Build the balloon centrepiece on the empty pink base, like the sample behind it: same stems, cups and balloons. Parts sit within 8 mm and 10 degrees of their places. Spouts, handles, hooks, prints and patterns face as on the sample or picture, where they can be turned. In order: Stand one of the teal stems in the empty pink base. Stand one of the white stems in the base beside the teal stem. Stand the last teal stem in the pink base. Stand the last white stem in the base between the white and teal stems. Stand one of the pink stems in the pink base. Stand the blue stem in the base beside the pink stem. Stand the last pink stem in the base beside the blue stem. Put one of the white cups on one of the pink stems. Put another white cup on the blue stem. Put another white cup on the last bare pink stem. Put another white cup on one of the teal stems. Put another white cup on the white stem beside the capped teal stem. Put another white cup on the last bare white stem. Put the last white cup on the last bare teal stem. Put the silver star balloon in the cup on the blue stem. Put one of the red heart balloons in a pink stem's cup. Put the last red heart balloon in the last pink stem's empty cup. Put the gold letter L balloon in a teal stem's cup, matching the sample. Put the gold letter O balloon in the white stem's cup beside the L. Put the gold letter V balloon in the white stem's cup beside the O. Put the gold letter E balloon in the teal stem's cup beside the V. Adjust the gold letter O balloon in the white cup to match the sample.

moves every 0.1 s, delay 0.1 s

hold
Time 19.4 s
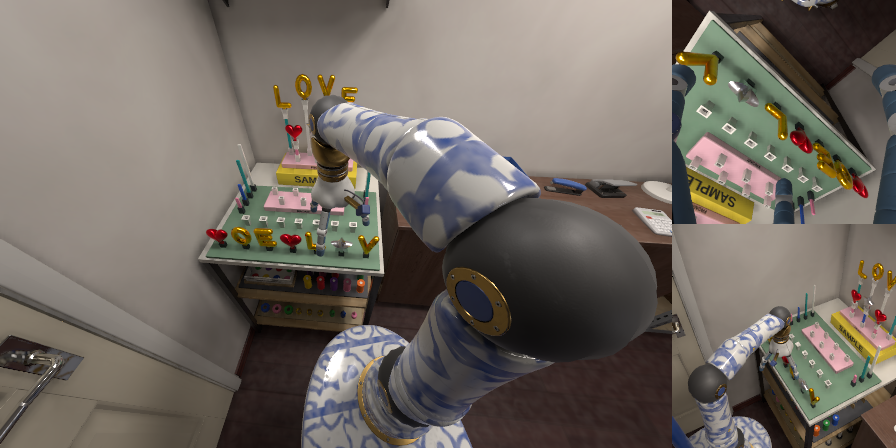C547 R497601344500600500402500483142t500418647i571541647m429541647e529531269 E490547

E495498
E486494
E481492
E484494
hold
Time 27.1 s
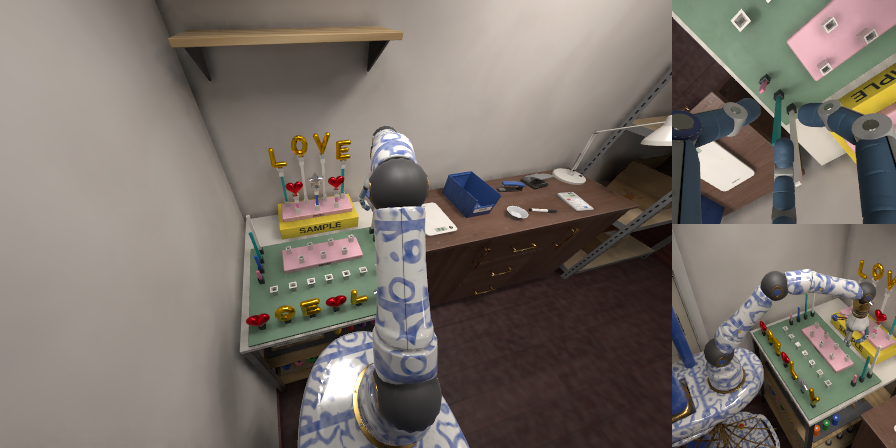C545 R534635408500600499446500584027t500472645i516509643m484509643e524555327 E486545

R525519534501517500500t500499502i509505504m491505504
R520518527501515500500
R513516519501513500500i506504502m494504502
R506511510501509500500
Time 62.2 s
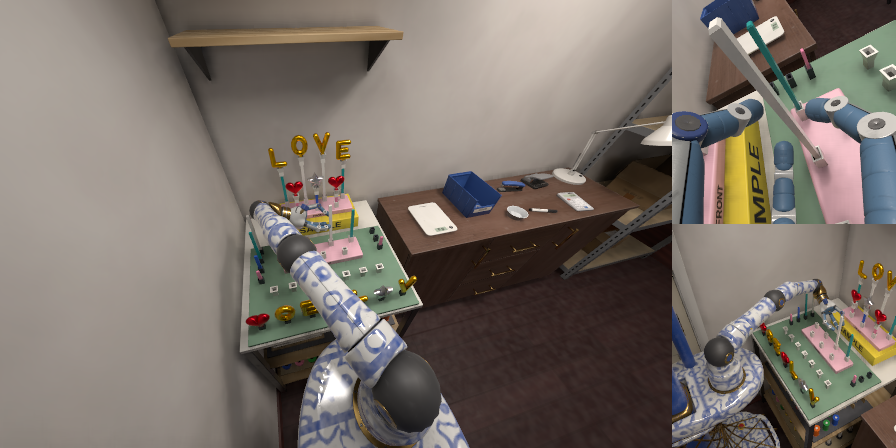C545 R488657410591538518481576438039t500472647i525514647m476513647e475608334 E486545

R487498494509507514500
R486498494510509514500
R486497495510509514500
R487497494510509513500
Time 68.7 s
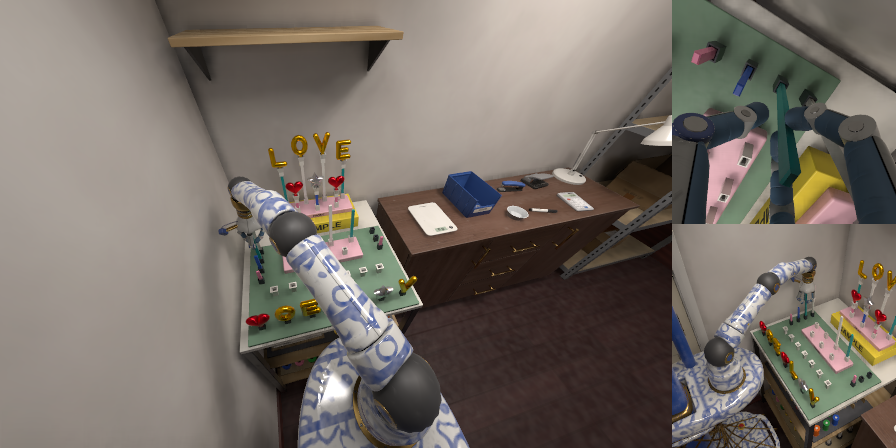C545 R419665391489599501477497597015t500477646i511503643m489503642e476586328 E486545

R499497502
R500496502
R500493502
R500488501
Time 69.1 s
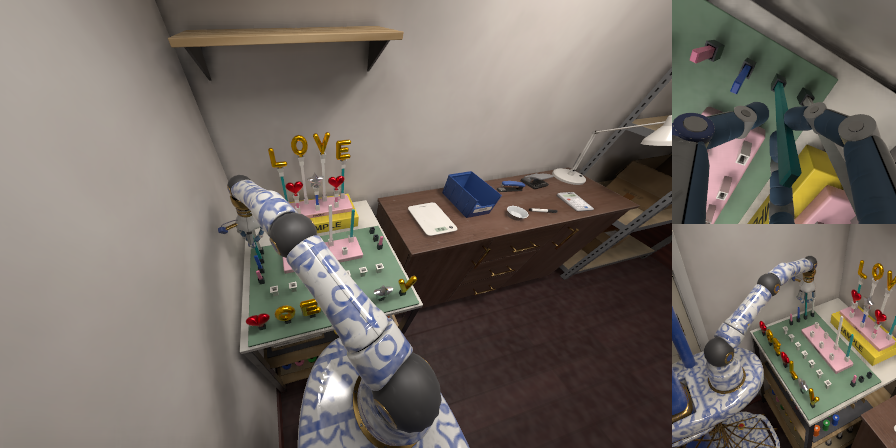C545 R419664392489599501477497597015t500477646i511503643m489503642e476587329 E486545

R501483500
R501481499
R500484499
R500488500
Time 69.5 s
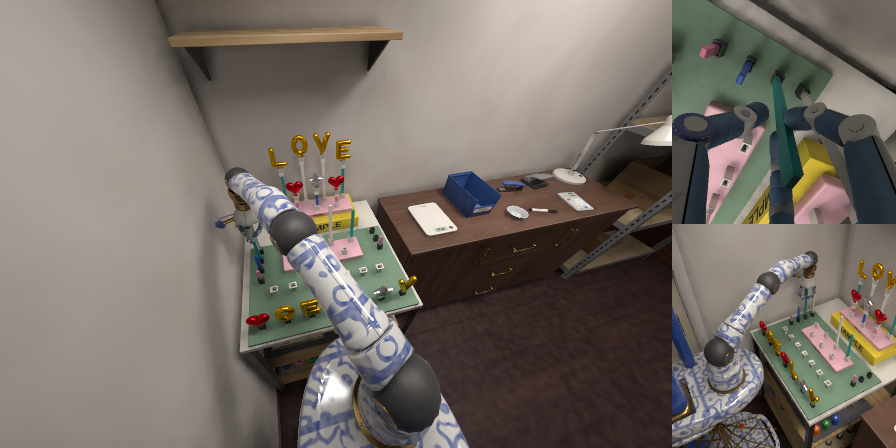C545 R419657392489599501477497597014t500477646i511503642m489503642e477585328 E486545

R500494500
hold
R500500500
hold
R501498500
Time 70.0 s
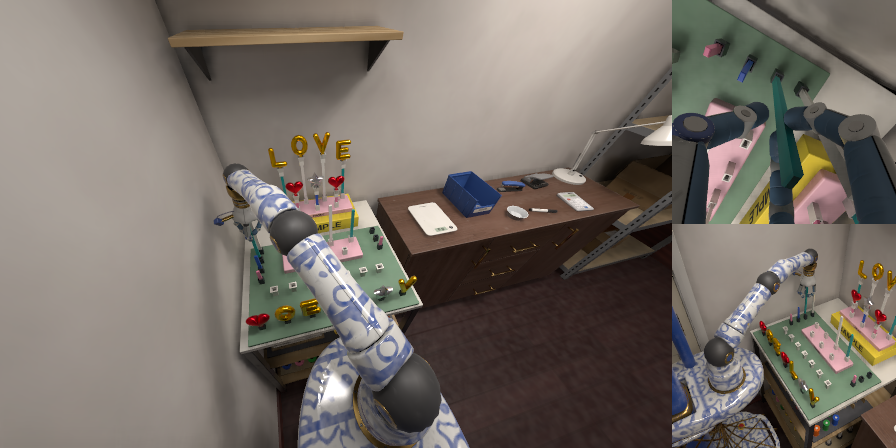C545 R419655392489599501477497597014t500477646i511503642m489503642e477585328 E486545

R504493501
R509487502501499500500
R520486505
R532486508
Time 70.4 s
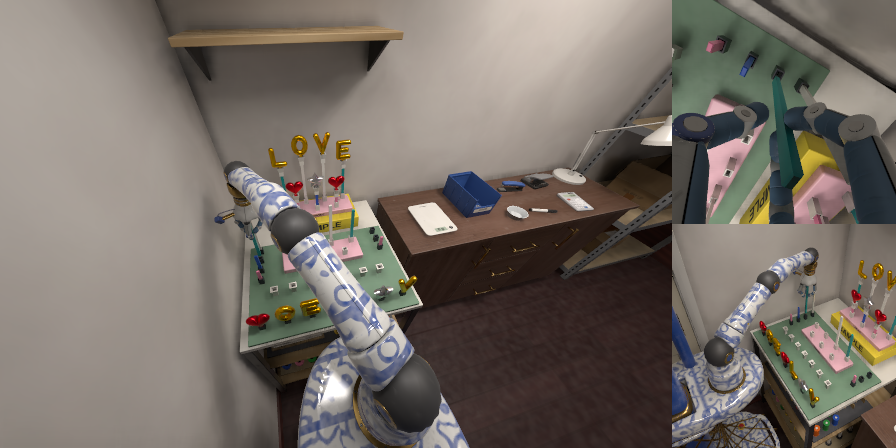C545 R421652392489599501476496597014t500477646i511503642m489503642e478582328 E486545

R542488510
R546489511501500499500
R541492510
R534496508500499499500
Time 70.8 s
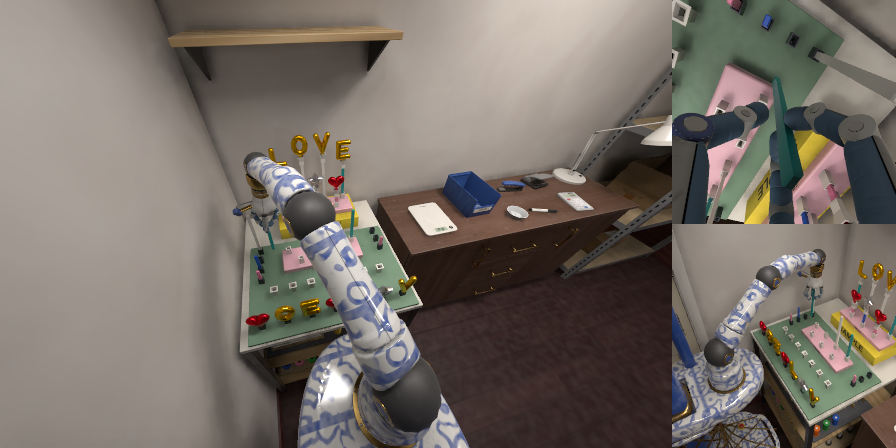C545 R437647397489599502476495597014t500477646i511503642m489503642e487571327 E486545

R523501505
R513505503
hold
hold
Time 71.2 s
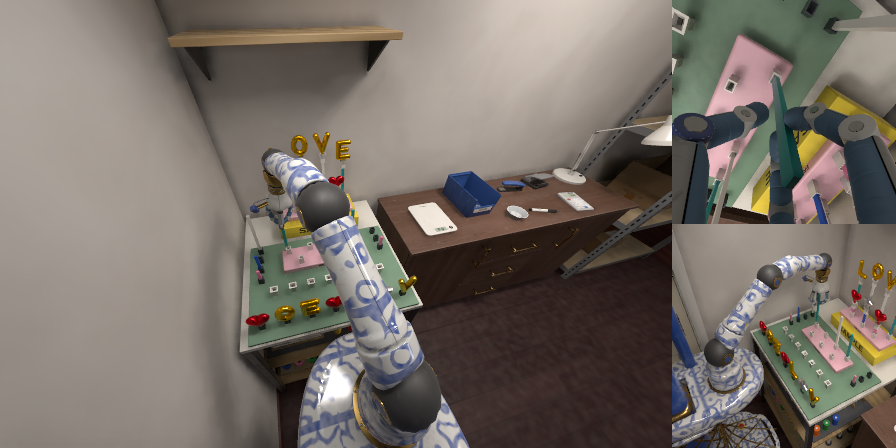C545 R448647399490599502475495597014t500477646i511503642m489503642e492567328 E486545

R500500500501500500500
hold
hold
R501505501
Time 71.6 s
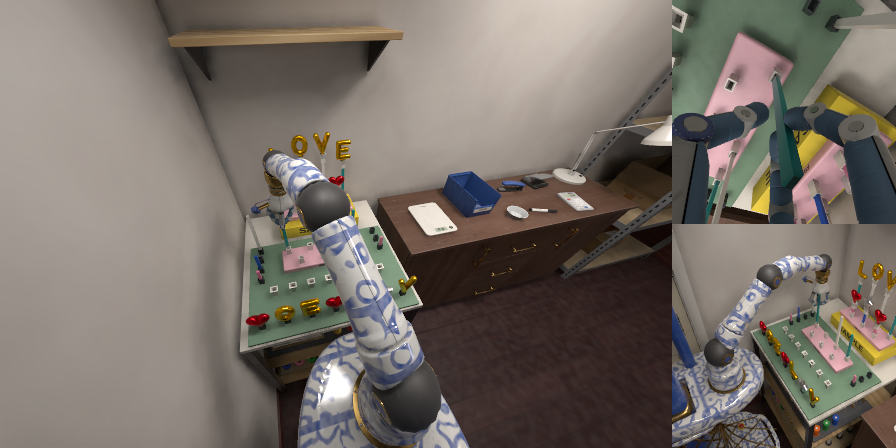C545 R448648399490599503475494597014t500477646i511503642m489503642e493567327 E486545

R501510502500501500500
R501511501
R500510500
R500512500
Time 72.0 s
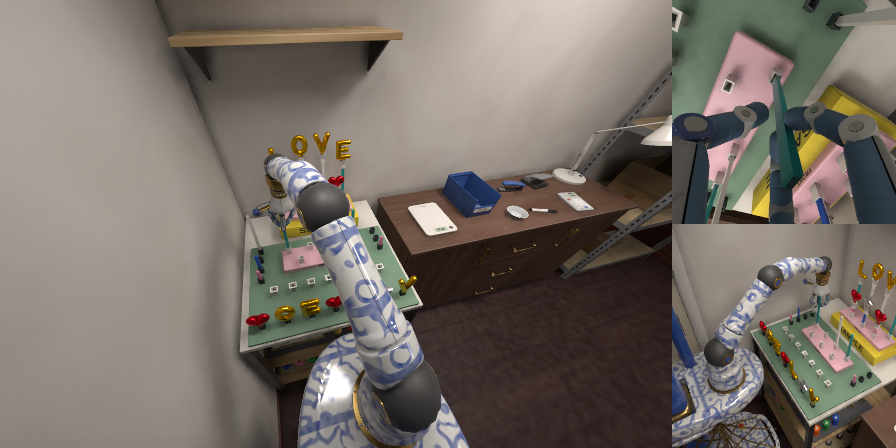C545 R448651400490599503476495597014t500477646i511503642m489503642e492568328 E486545

R500514500
R500517501
R500518501
R500517500
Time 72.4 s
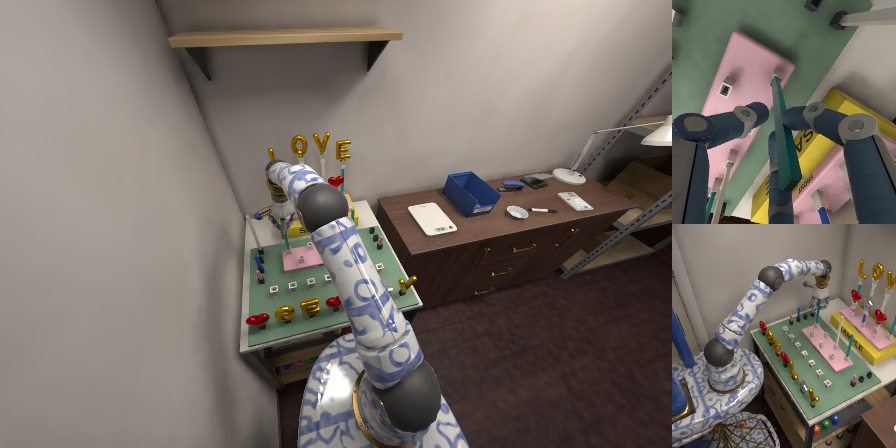C545 R448656400490599503476494597014t500477646i511501641m489501641e492570329 E486545

R500515500
R500510500
hold
hold
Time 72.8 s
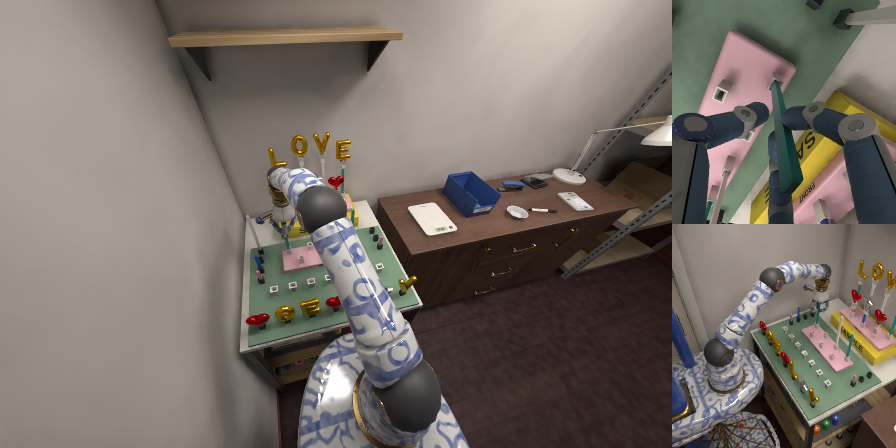C545 R448660400490599504476494597014t500477646i511501641m489501640e491571330 E486545

R500504500i492499497m507499497
R500503500i499500500m501500500
R500502499t500499500i501501500m500501500
R500500499t500498500m499502500
R500498500t500497500i501502500m499502500
R500496500t500496500i502502500m498502500
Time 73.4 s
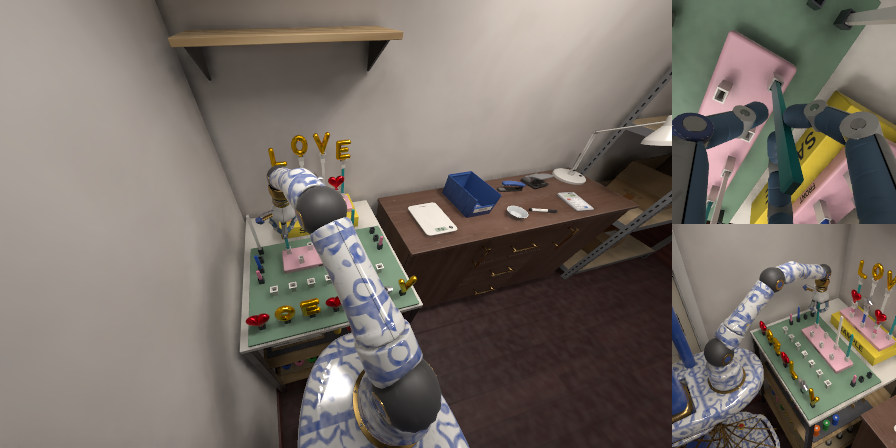C545 R448660400490599503476494597017t500476647i513501642m488501640e491571330 E486545

R500489500i508508502m493507503
R500481500i508509503m491509504
R501474500t500499500i507508504m492508505
R501470500i504505503m495506503
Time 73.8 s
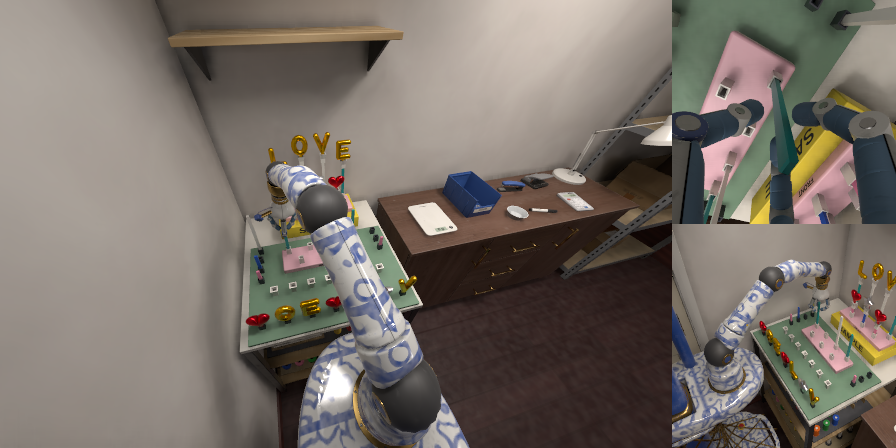C545 R448656400490599503476494597029t500473647i519508644m482507643e492570329 E486545

R499469499501500500500i503503502m497503502
R495470500502500501500i502502501m498502501
R480476501504500501500
R463483502506501502500
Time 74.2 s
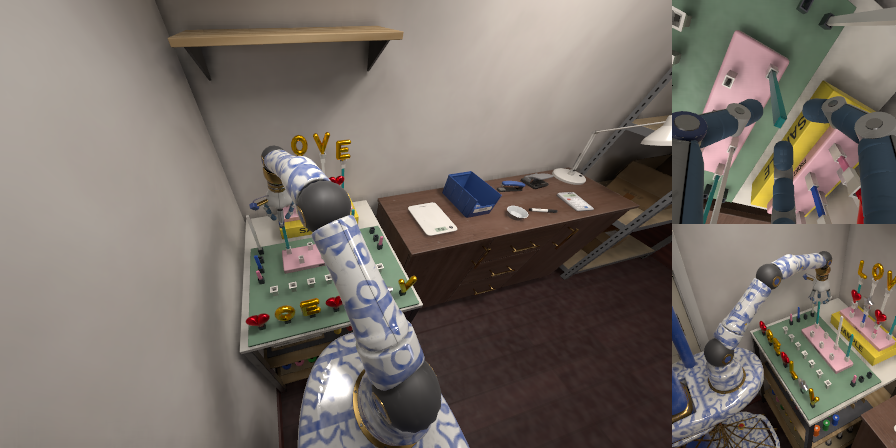C545 R447643400489599505476492597038t500472647i524513647m477513646e493566327 E486545

R451488502508501502500
R449491502509501503500i500501500
R454494503508501503500
R462498503506501502500
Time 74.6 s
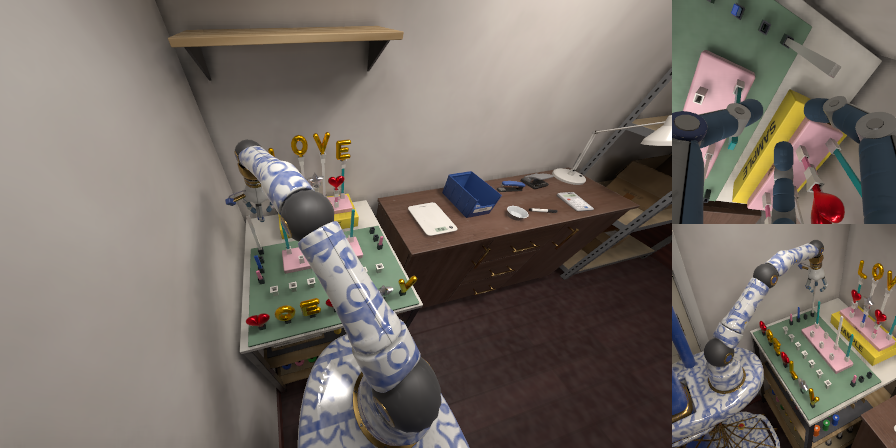C545 R428637401486598516478482596039t500472647i524513647m476513646e484571325 E486545

R474503502505501502500
R486506501505500502500
R495503500
R499500500501500501500
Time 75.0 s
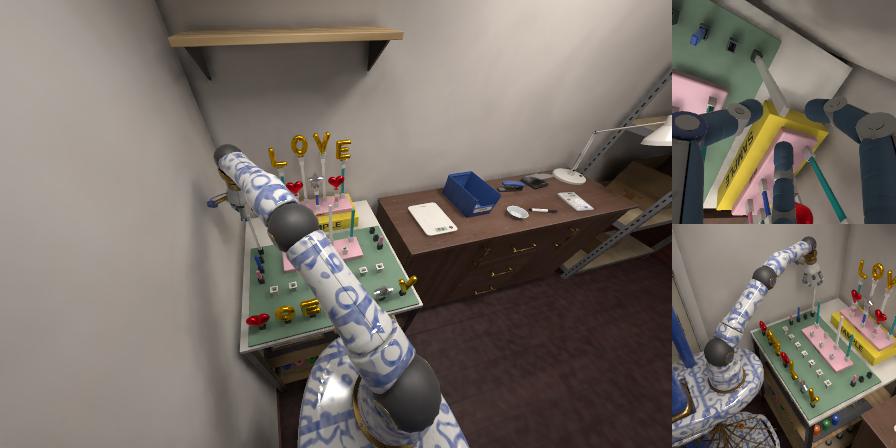C545 R416637402484596523479474594039t500472647i524514647m476513646e478577324 E486545

hold
hold
R500508501t500503500i497498500m502499500
R500517501500501500500t500503499i496498499m503499499
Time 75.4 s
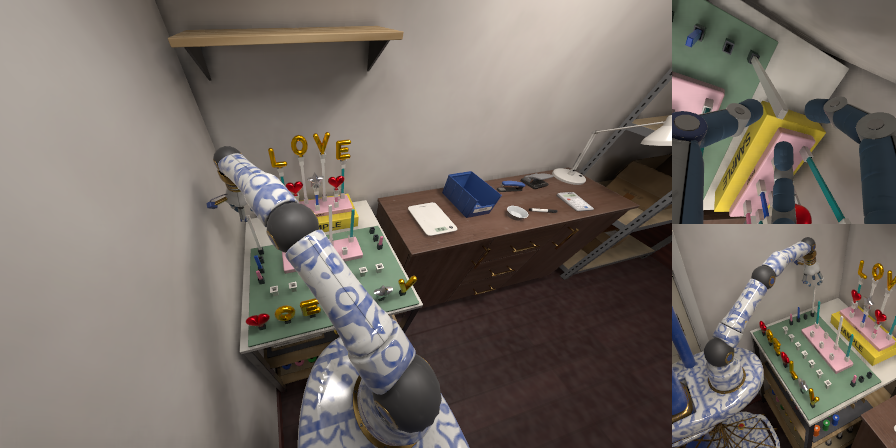C545 R416637402483596524479472594039t500472647i524514647m476513646e478576324 E486545

R500525501t500511496i486492494m514492494
R500528500t500503500i498499500m503499500
R500527500t500507498i491495496m508495497
R500523500t500497502i505502503m496503503
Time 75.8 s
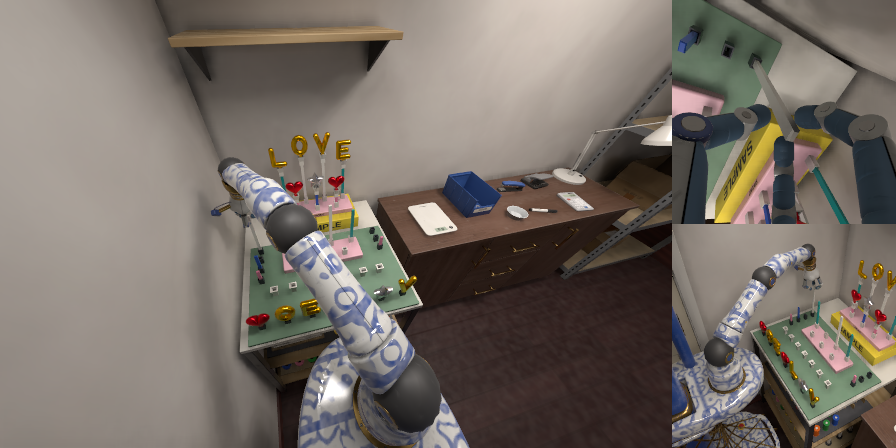C545 R416647403484596524480473594021t500480644i515509644m485509644e477578324 E486545

R500516500i504502502m496502502
R500511500
hold
R500502500
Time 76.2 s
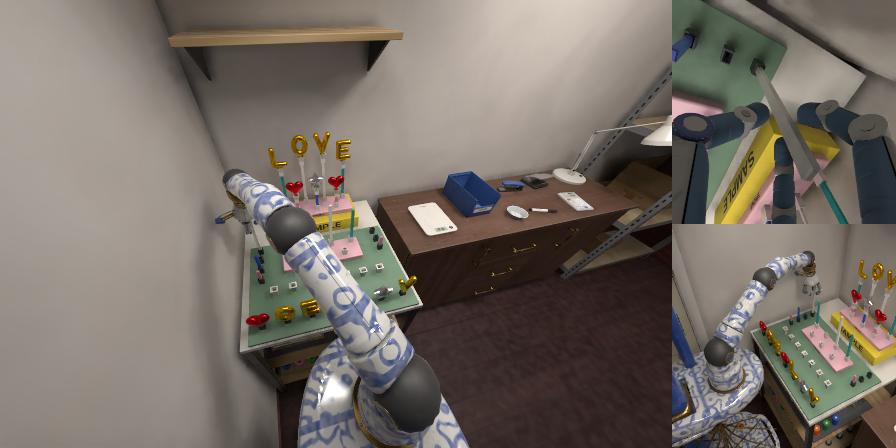C545 R416655403484596524480473594028t500477646i519511646m481511646e477580325 E486545

hold
hold
Ri493496501m507496501
Ri485492492m515492492
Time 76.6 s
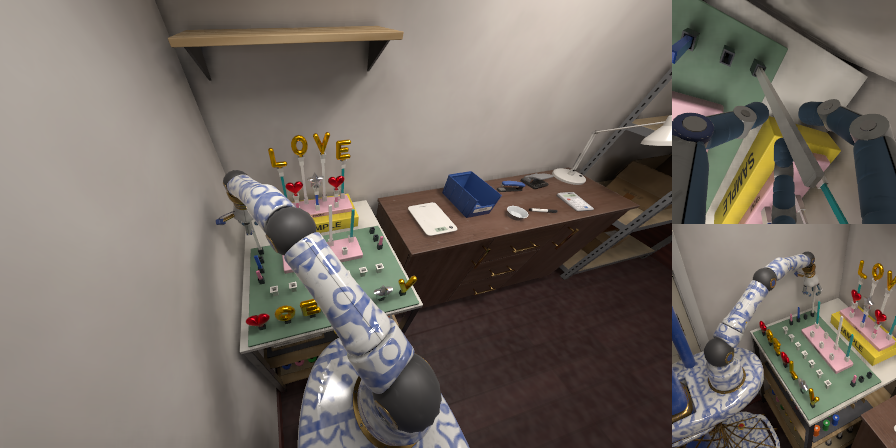C545 R416656403484596525480472594029t500477646i519511646m480511646e477580325 E486545

Ri485492492m515492492
Ri486492491m514492491
Ri485494491m515494491
Ri484496491m516496491
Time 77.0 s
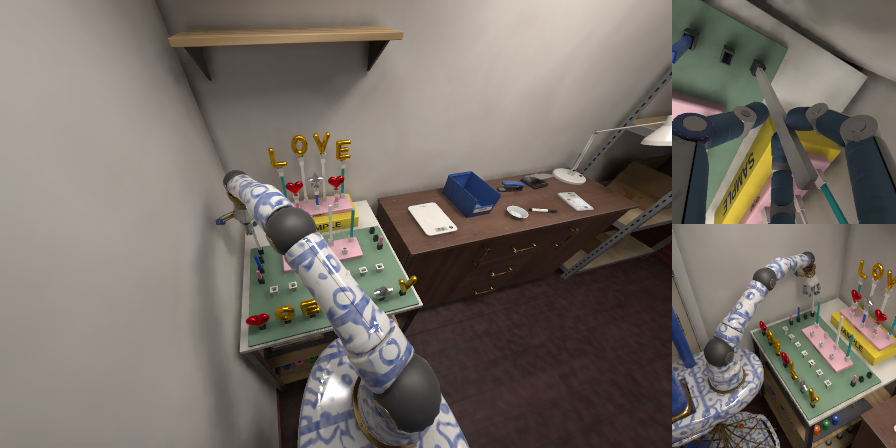C545 R416656403484596525480472594015t500477646i512503643m488504643e477580325 E486545

Rm515497491
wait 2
R500499500
R500499502
R500498503
R499496502
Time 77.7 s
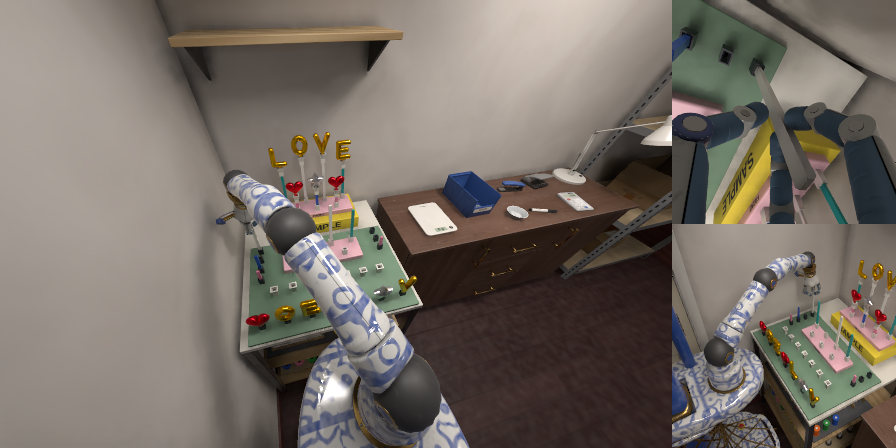C545 R416656404484596524480473594015t500477646i511503642m489503642e476581325 E486545

R500493501
R500488500
R500483500
R500481500
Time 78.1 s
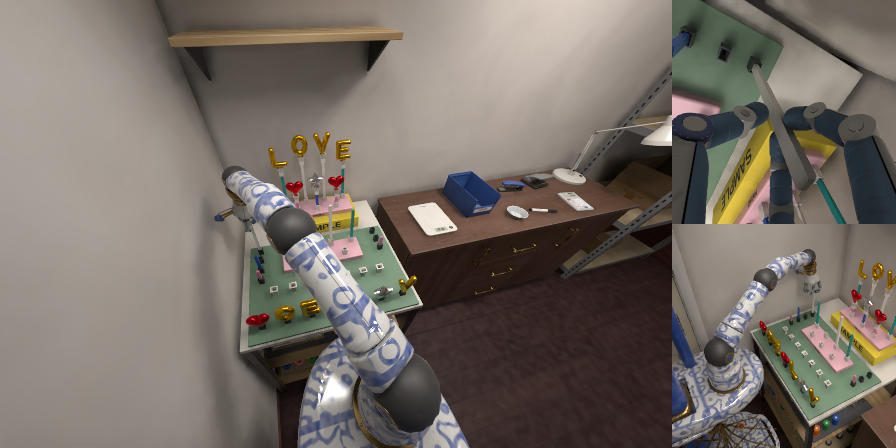C545 R416652404484596525480472594015t500477646i511502642m489502642e477581326 E486545

R501483500
R501488500
R500493500
hold
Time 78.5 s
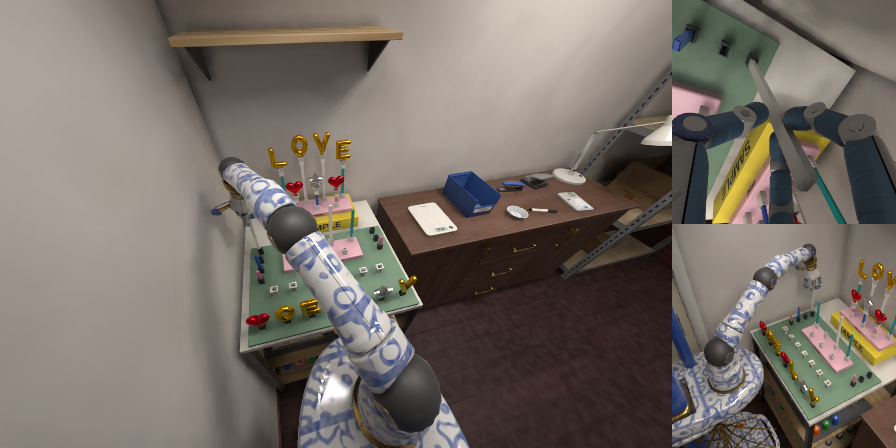C545 R416645404484596525480472594015t500477646i511502642m489502642e477579325 E486545

hold
hold
R501491499
R504483498
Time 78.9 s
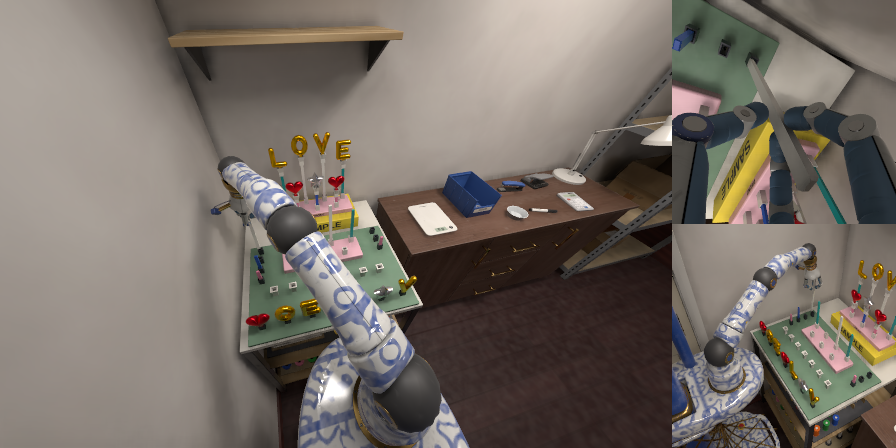C545 R416645404484596524480473594015t500477646i511502642m489502642e477580325 E486545

R515478492
R526479485
R538484480501500500500e523450473
R546491478
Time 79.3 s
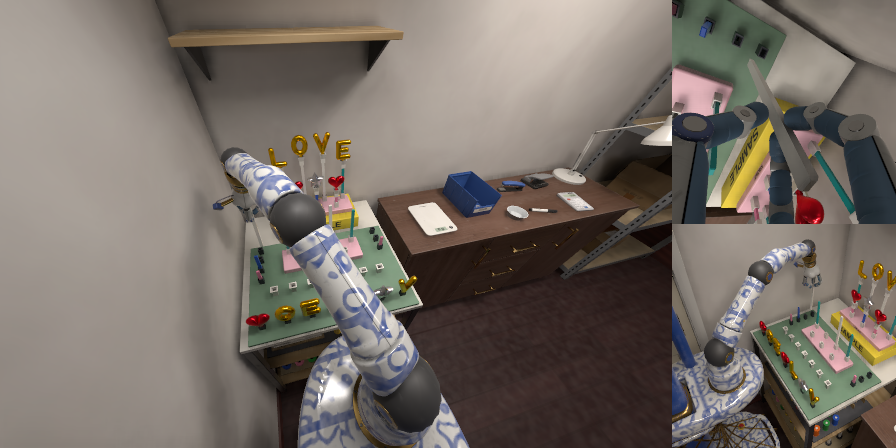C545 R423636400483595525480472594015t500477646i511502642m489502642e482569321 E486545

R550494482
R552495488500500499500
R553495498
R552494507
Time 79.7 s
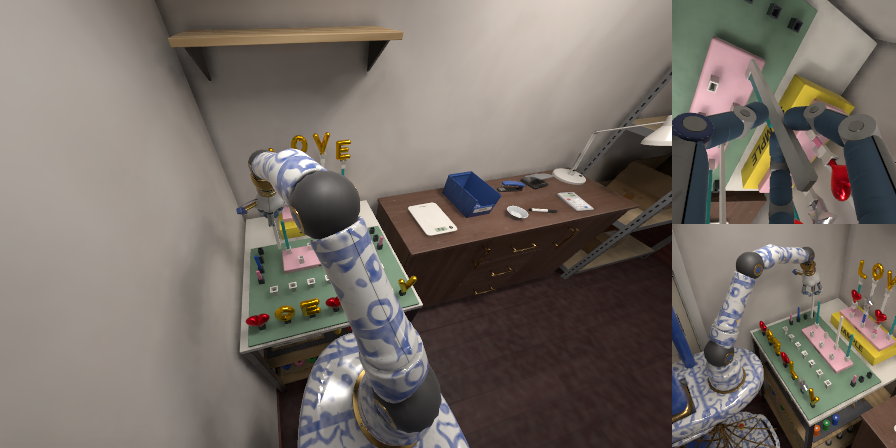C545 R442634393483595527480470593015t500477646i511502642m489502642e495551310 E486545

R549494517500500499500
R544495524
R534503524
R524513519
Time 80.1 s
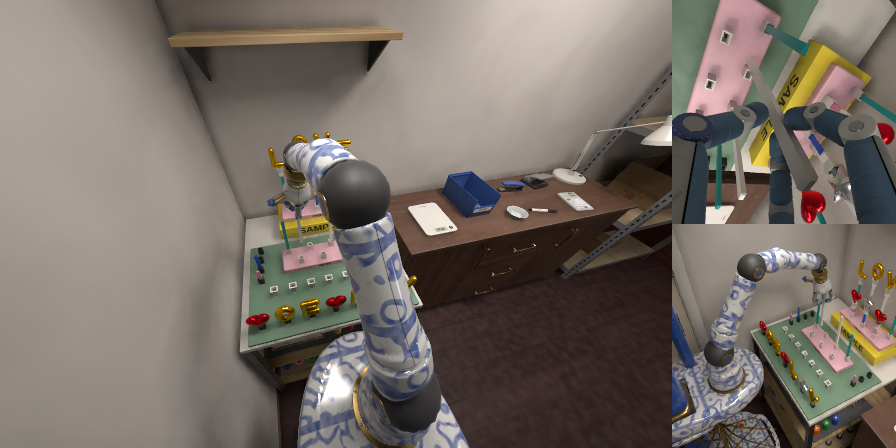C545 R466631401484595527480470593015t500477646i511502642m489502642e504547311 E486545

R513515512
R505513504
R501508500501500500500
hold
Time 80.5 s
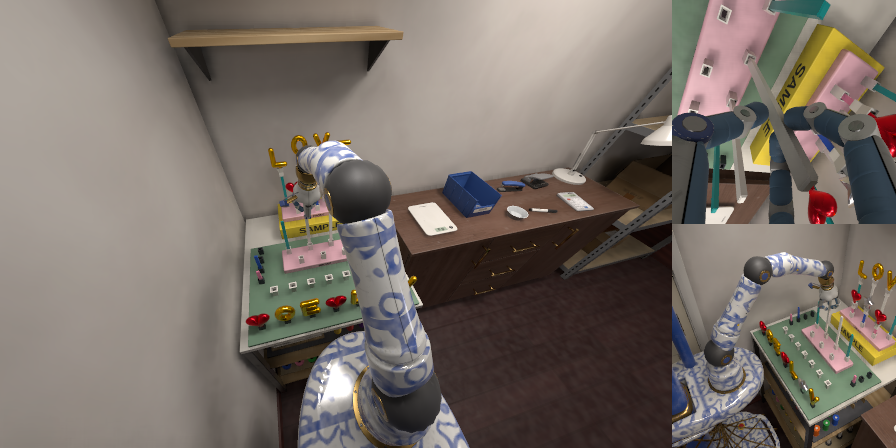C545 R471637405484595527480470593015t500477646i511502642m489502642e506550316 E486545

hold
hold
R500505501
R500510502
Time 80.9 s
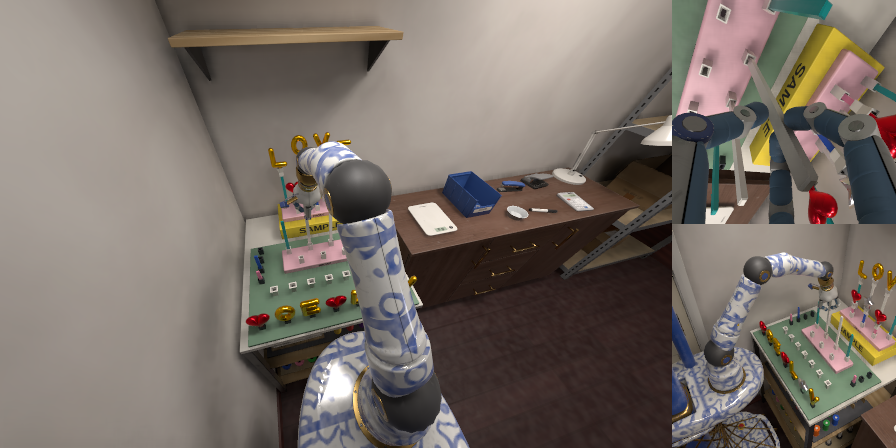C545 R471638405484595527480470593015t500477646i511502642m489502642e506550315 E486545

R500511502499500500500
R500510501
R500511500
R500514500
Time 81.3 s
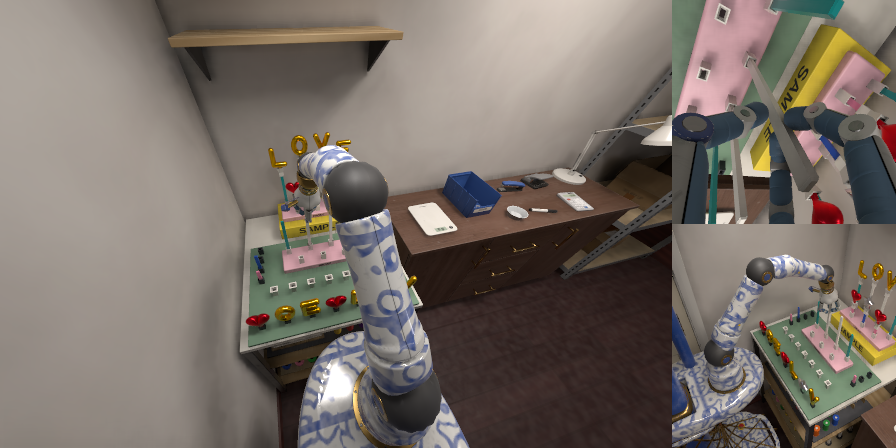C545 R470642406484595527480470593014t500477646i511502642m489502641e505551318 E486545

R500517500
R500518501
R500514501
R500511500
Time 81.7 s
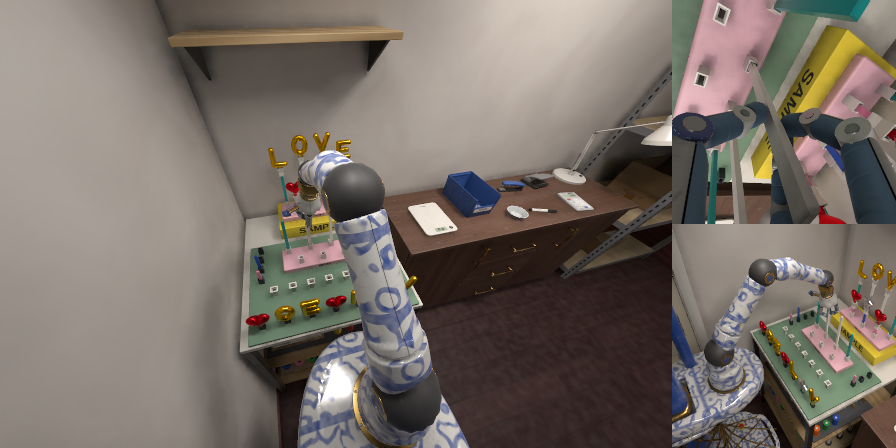C545 R471649406484595526480471593007t500477646i506502639m494502638e505553319 E486545

hold
hold
R500500499
hold
